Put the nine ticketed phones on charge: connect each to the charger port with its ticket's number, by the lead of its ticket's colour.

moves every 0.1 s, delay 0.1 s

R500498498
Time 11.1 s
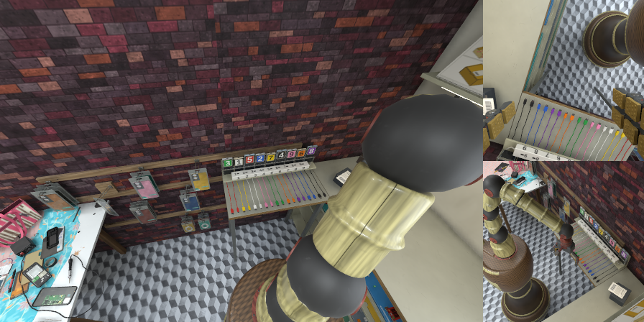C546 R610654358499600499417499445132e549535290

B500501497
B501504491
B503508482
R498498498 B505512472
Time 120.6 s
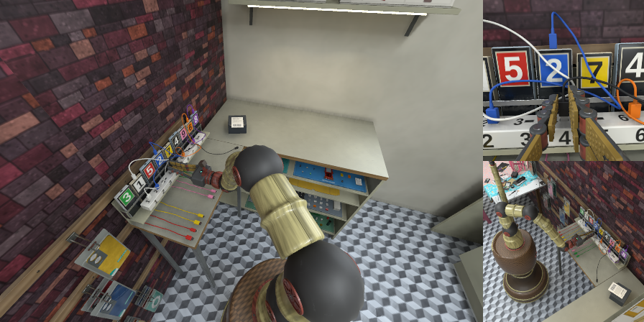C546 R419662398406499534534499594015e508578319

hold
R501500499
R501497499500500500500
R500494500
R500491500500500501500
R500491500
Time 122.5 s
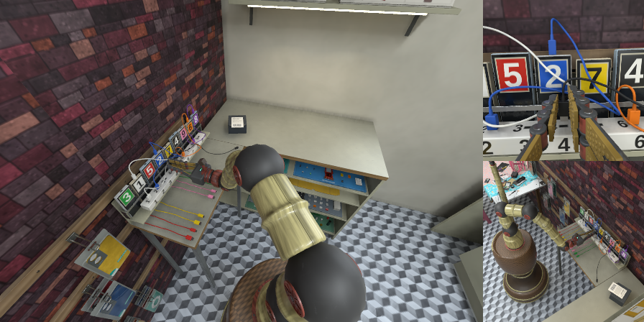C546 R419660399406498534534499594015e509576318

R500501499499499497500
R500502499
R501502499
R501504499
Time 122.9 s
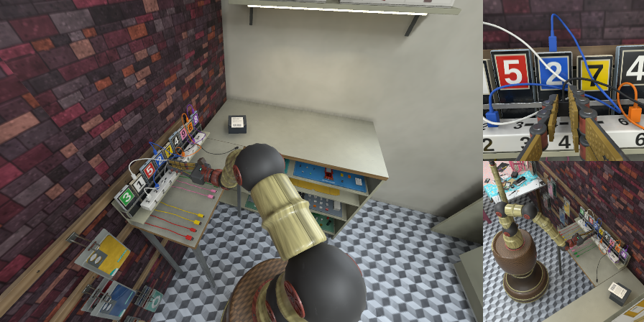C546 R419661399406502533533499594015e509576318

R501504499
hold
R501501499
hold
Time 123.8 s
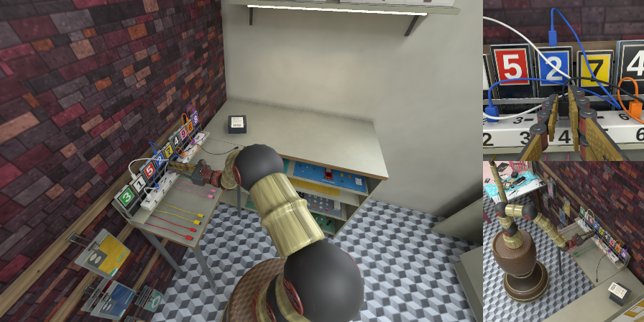C546 R419663399406502533533499594015e508577318

R501509497498499498500
R502510497498500498500
R502511498
R502511498
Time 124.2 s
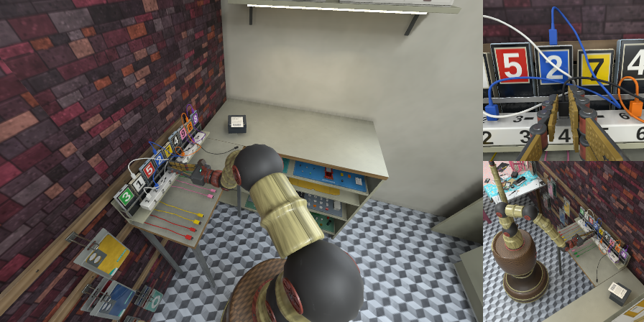C546 R419663399405501533533499595015e508577319

R502510498
R502507498
R502502499500501499500
R501498499500500500500
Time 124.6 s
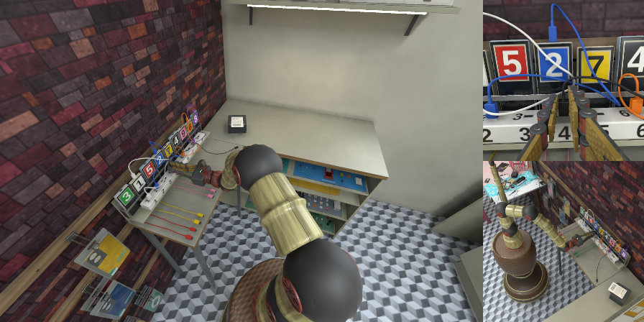C546 R419664399405502533533499595015e508578320

R501497499500500500500
hold
hold
R501497500500500500510
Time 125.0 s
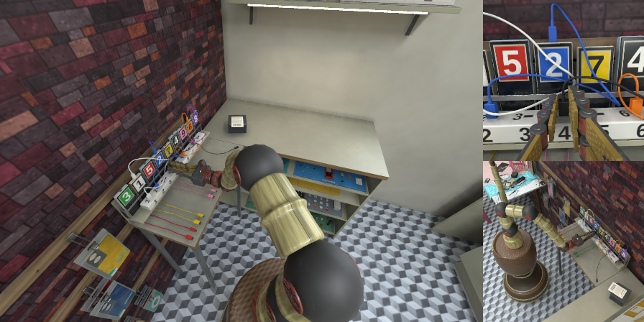C546 R419664398406502533533499594015e508577319

R502497500500500500507
hold
hold
hold
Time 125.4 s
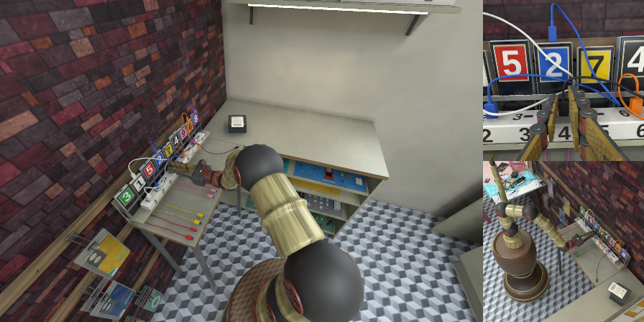C546 R419663399406502533533499594017e509577319

R501498499
R505498497
R514496495
R526494496500499499500
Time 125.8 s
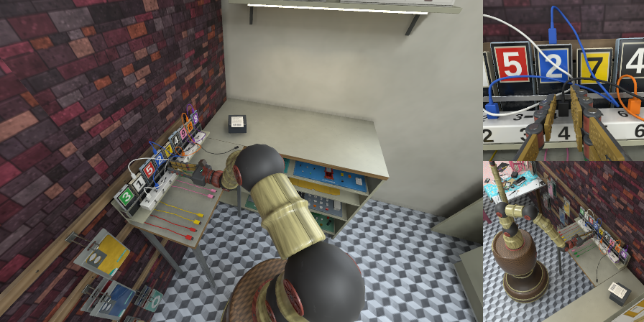C546 R421663398406502533533499594022e509577318

R535492502500498496500
R538493512499494489500
R536494524498490481500
R534495533498487475500
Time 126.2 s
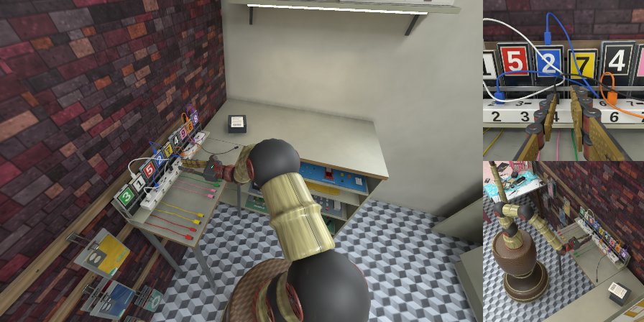C546 R434661401405512527527497596022e516572317

R533496534499487473500
R533496533500487473500
R533496531501487472500
R532498532502486472500
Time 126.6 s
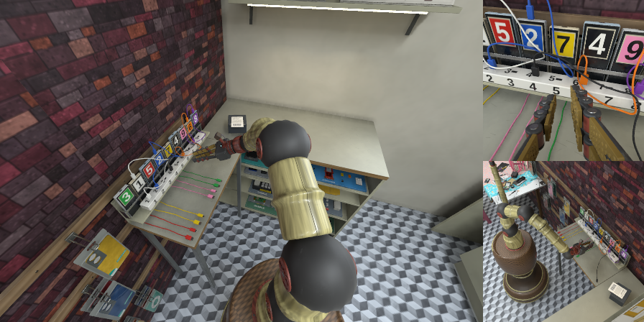C546 R447660414412547508505493600022e521565323

R531499532504486473500
R531502532505486473500
R532502531505485473500
R531504531506485473500
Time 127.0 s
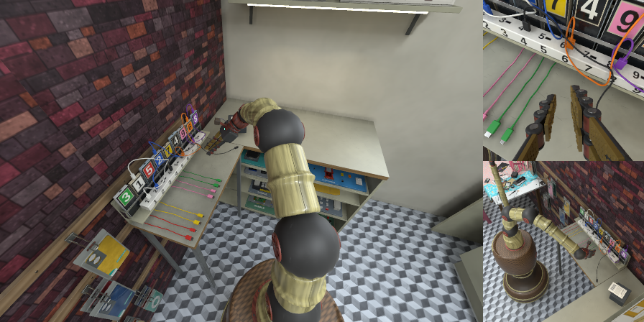C546 R461661427436577495481491598022e520564333

R531505531507485473500
R530506530508485474500
R530507530509484474500
R530508530509485475500
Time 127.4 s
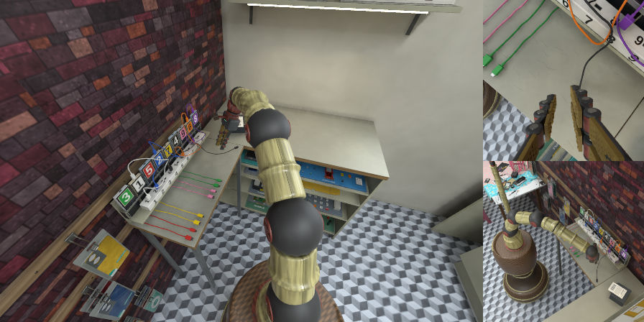C546 R475664440470595493457494590022e515570343

R531508532508486478500
R528507529506490484500
R522506522504494491500
R514503513
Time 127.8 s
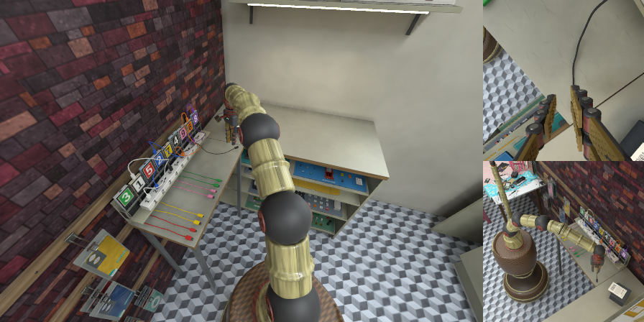C546 R487668452498600499441500581022e511578351

hold
R500498500501500499500
hold
hold
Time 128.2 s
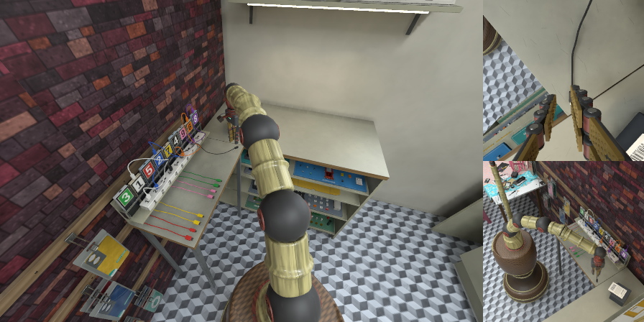C546 R490669455500600500440500580022e511580353

R500499498500500500540
R500498498500500500540
R500498498500500500540
R499498498500500500540
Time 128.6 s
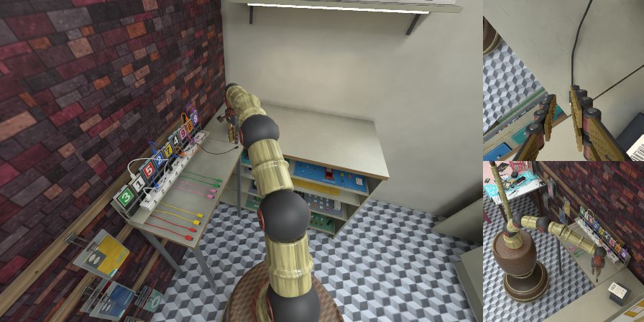C546 R490669455500600500440500580023e511580353

R499498498500500500540
R499498499500500500538
R500498499
hold
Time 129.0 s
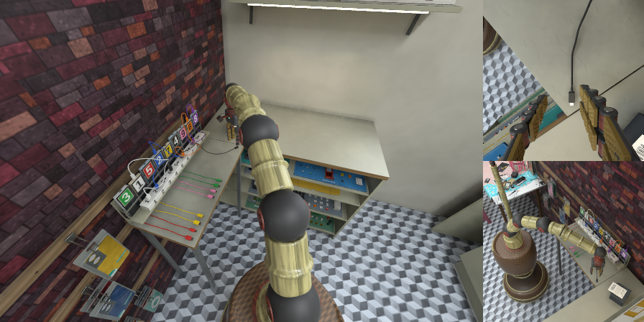C546 R489669455500600500440500580054e511580353

hold
hold
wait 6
R499498497
hold
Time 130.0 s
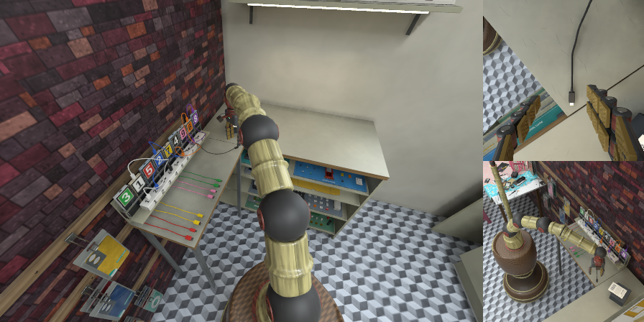C546 R490669455500600500440500580070e511581353

hold
hold
R499497499501500500460
R499498499501500500460
R500498498500500500460
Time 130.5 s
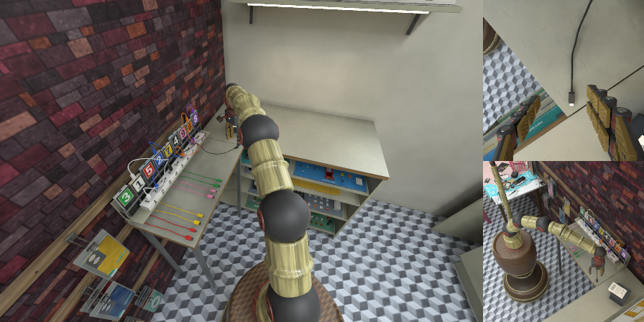C546 R489669455500600500440500580070e511580353

hold
R500497498500500500460
R500497498500500500462
hold
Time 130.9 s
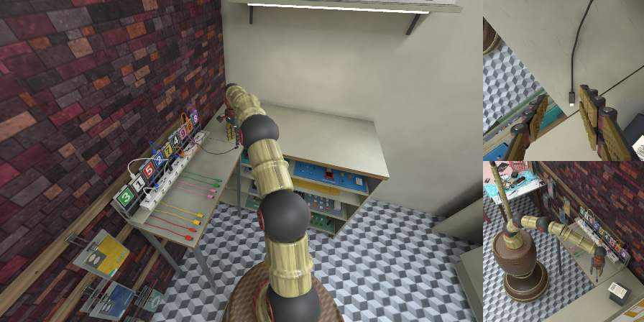C546 R489669455500600500440500580044e511580353

hold
hold
hold
R499500499
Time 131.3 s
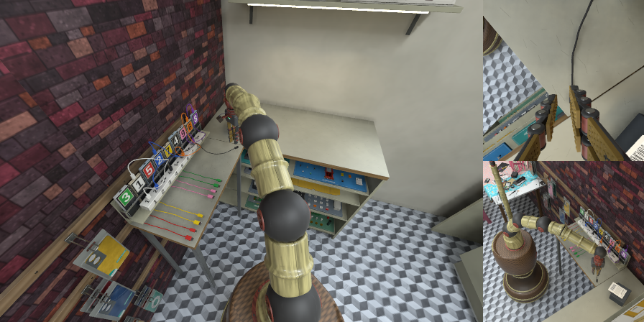C546 R489669455500600500440500580019e511580353

R499508503
R499518508501502500500
R499530511500503500500
R498536511500503500500
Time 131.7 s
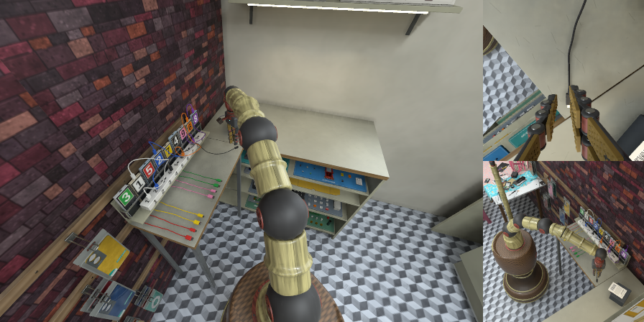C546 R489674458500600500442500581019e511583355

R499532506
R499521501
R500507498
hold
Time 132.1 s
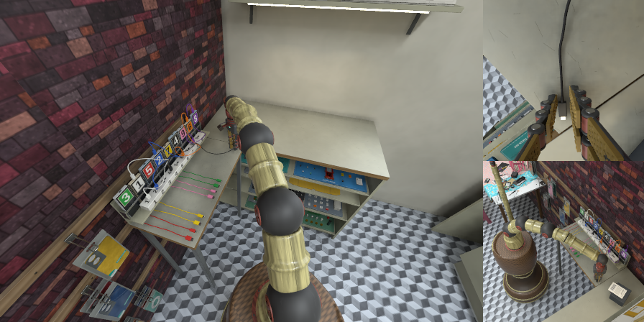C546 R489687460500600499443500582019e510591359

R500499498
hold
R500499498500500500481
hold
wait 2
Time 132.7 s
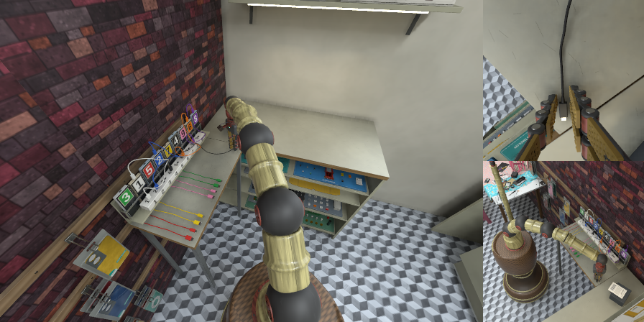C546 R489687460500600500443500582017e510591360

R499499499
hold
hold
hold
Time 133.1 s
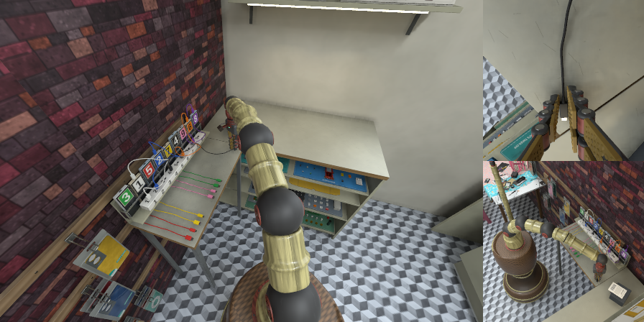C546 R489687460500600500443500582012e510592360

R500497499
R500490499
R500480498501500501500
R497467496501501503500
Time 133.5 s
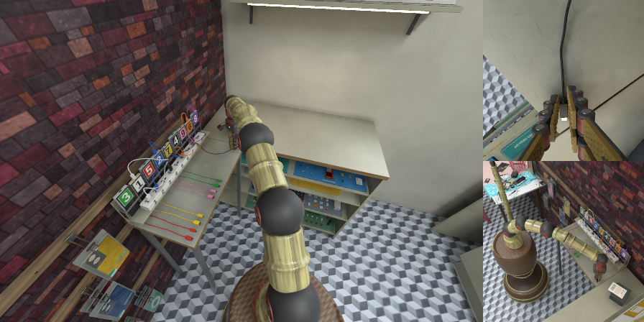C546 R489685460500600500443500582011e510591359

R493460493502504506500
R483458490503508513500
R474461486504512521500
R470464483505514525500
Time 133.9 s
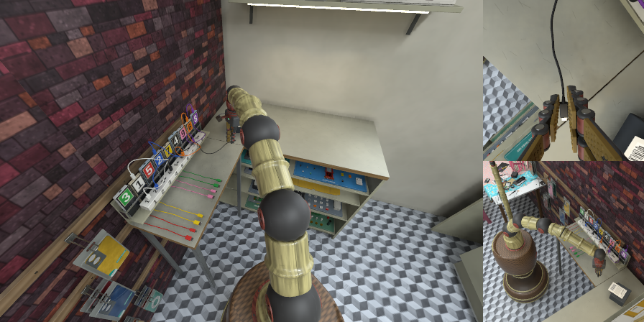C546 R483670457486599504451489586011e512581354

R469467482504515527500
R468469482502514528500
R467470483501513528500
R467470483499513528500
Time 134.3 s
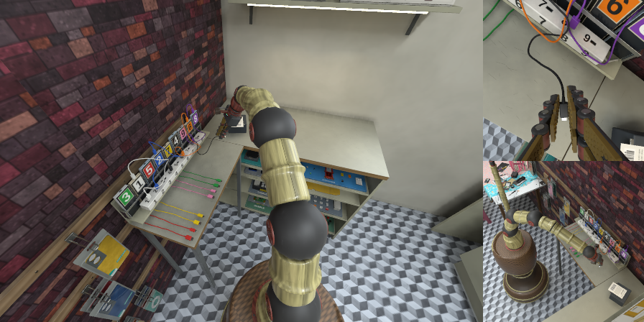C546 R470656451453587516478471593011e518568341

R467469482498512529500
R467470482498511529500
R466470482497510530500
R466470482496508530500
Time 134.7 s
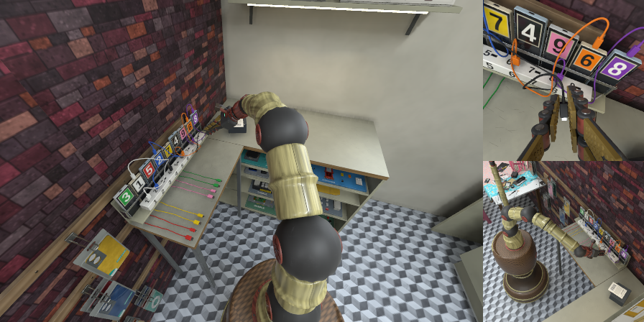C546 R456644444426562525507470595011e521562331

R466471482495507530500
R466471482494506530500
R465472482494504530500
R460476487494503529500
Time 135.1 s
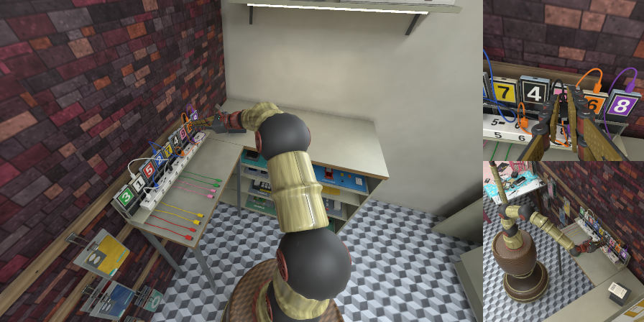C546 R442632438409529531527484595011e520562325

R456483493495502527500
R457494495497501518500
R463503492498500509500
R475506486
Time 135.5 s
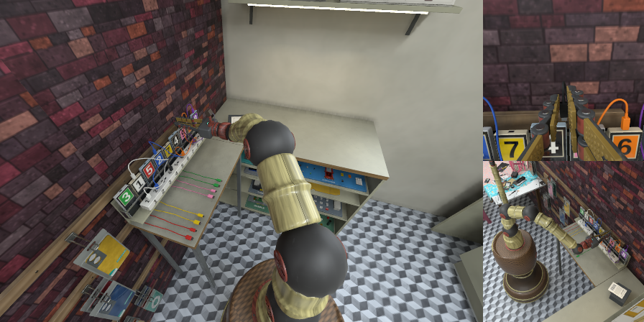C546 R425627435405502532532499595011e514568327

R486506483500500501500
R495502488
R499501494
hold
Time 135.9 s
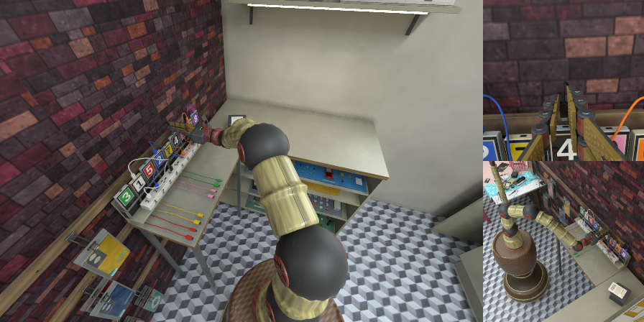C546 R419630430405501532532500595011e511568326

hold
Re500515498
hold
R501499499
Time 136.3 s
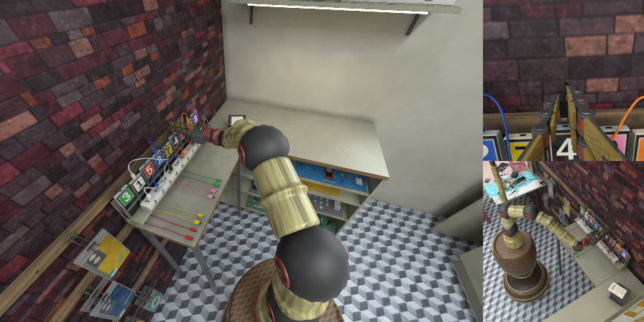C546 R419630430405501532532500595011e511569325

R501501500501500501500
R501504501
R501504500
R501503499
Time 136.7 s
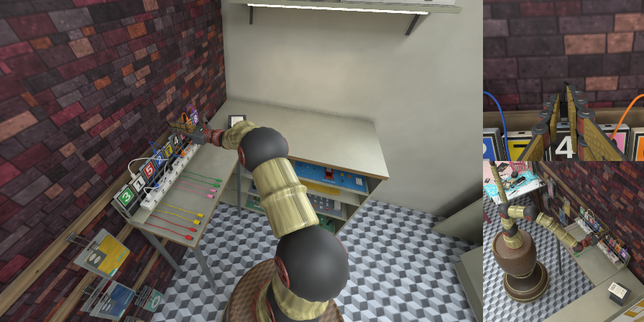C546 R419631431405500532532500595011e511571326

R501504498
R501504499
R500503499
hold
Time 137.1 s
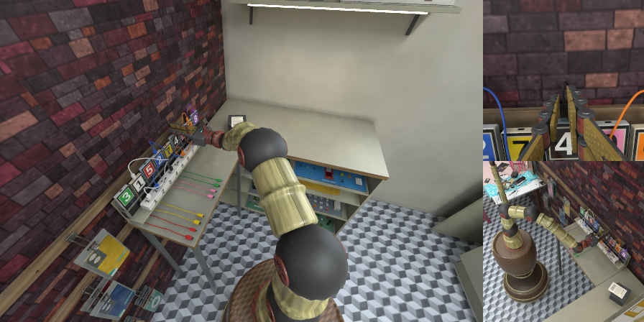C546 R420633431405499532532500595011e511572327

Re499510501
hold
hold
hold
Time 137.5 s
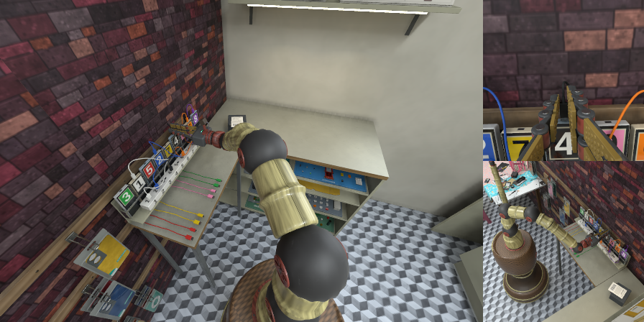C546 R419633431405499532532500595011e511573327

R500504497
R499507496499500499500
R499508496
R499509496498499498500
R500510497
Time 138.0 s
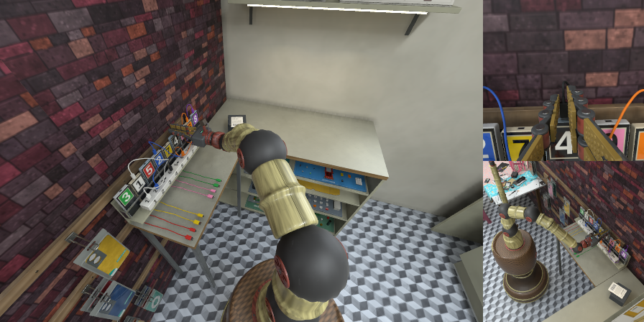C546 R419633431405499532532499595011e510573327

R500512498
R501513498498500498500
R501513499
hold
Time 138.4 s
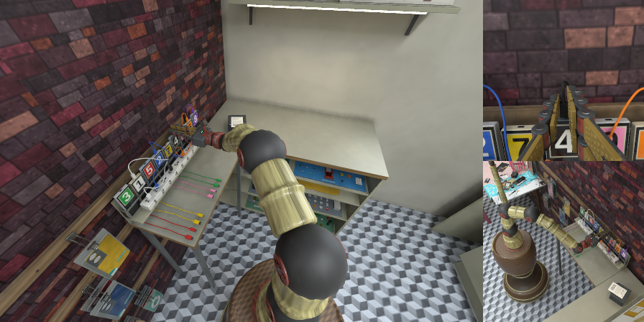C546 R419634431405499532532500595011e510574328

R500509498
R500503499500501499500
R500498499500500500500
R500496499500500500500
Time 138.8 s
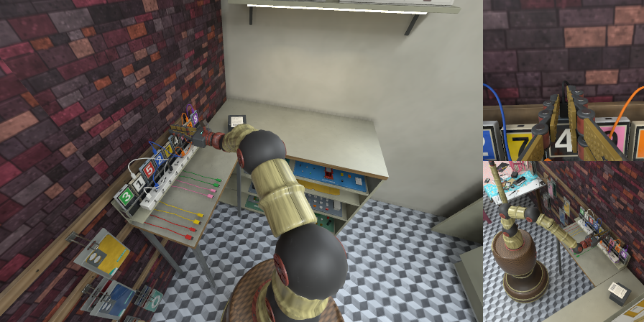C546 R419634431405498532532500595011e510574328

hold
hold
R501497498
hold
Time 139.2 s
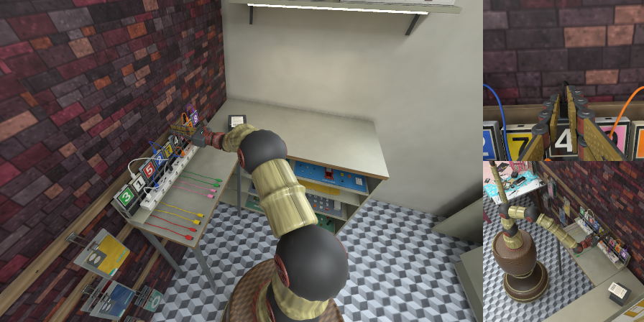C546 R420634431405499532532500595011e511574327

hold
hold
R501498499
hold
hold
hold
R501498499500500500511
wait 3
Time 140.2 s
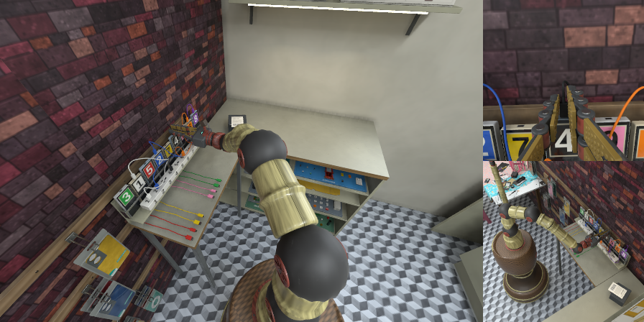C546 R420634431405499532532500595011e511573327

hold
hold
R502498498
R510496496
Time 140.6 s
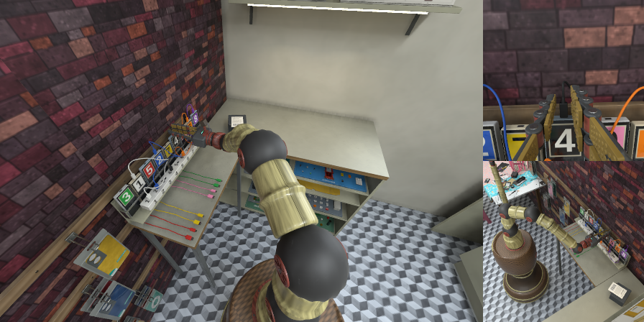C546 R420634431405499532532500595022e511574327

R519495492500500499500
R530498486499500494500
R535503482496500488500
R532510479494500481500
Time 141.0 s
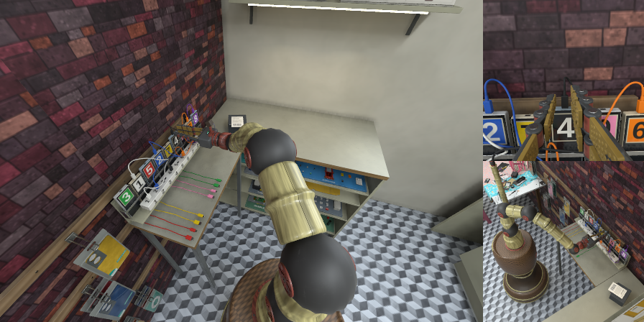C546 R429634426405504532532499595022e515570323

R527517479492499475500
R524521479491499472500
R525521479491500471500
R526521478492500470500
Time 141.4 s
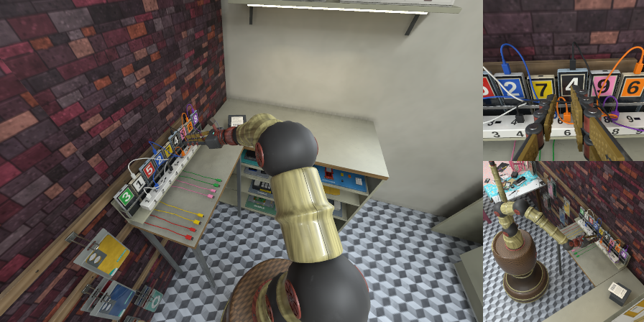C546 R440642418413540529531499595022e519558313

R527520478492499470500
R527520478491499471500
R526520478491499471500
R526520478491499471500
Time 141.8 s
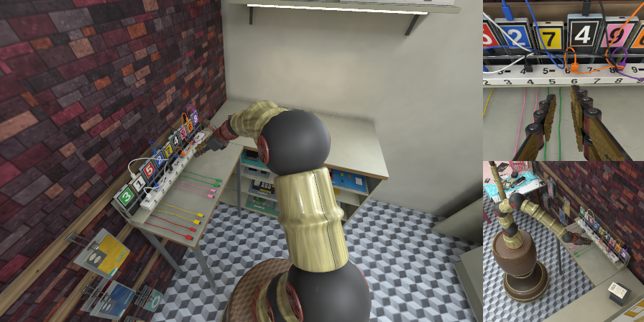C546 R451651409436574521530499595022e519549306

R526520478491499471500
R527520478491499471500
R527520478492499471500
R528520477492499473500
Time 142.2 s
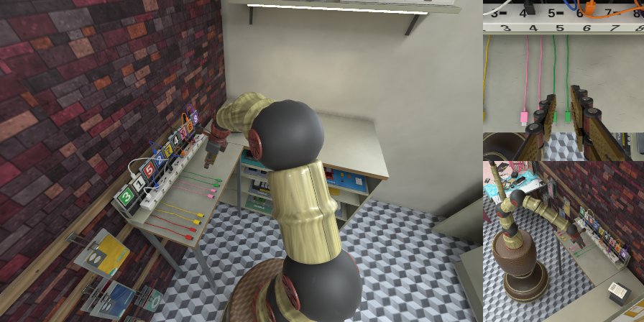C546 R462659399471595509528499596022e516545305

R527520477493500476500
R523516481495500484500
R517512485497500492500
R510505492
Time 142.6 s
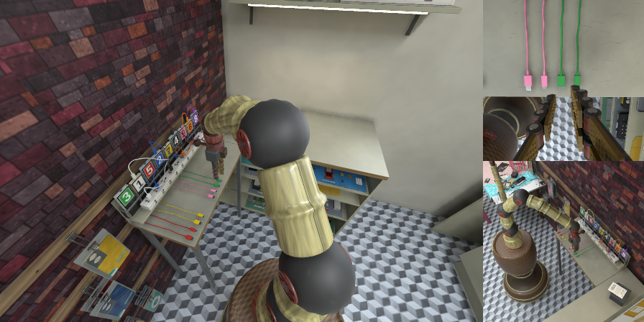C546 R472667391498600500527500596022e512545307

R504501497
hold
hold
hold
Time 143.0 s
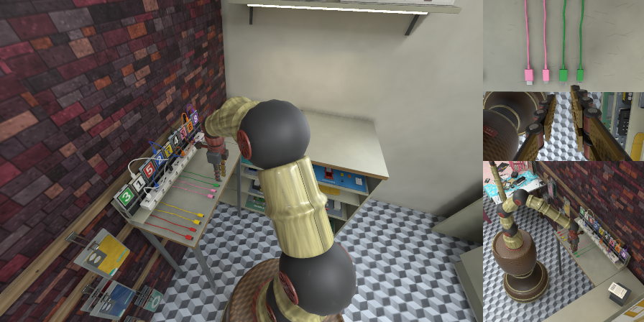C546 R474668390500600500527500596022e512545307

hold
hold
R502499500
hold
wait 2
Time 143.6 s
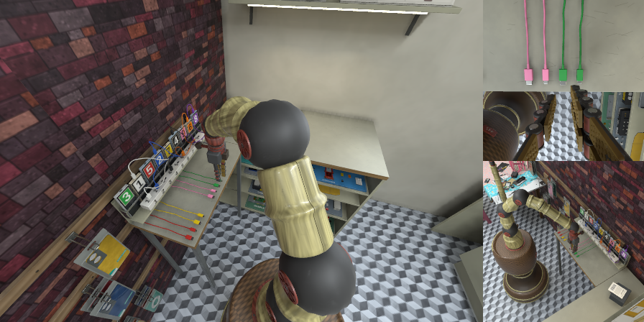C546 R474669390500600500527500596022e512545307

R496504501
R490511502500501500500
R484519504500502500500
R481524506501503500500
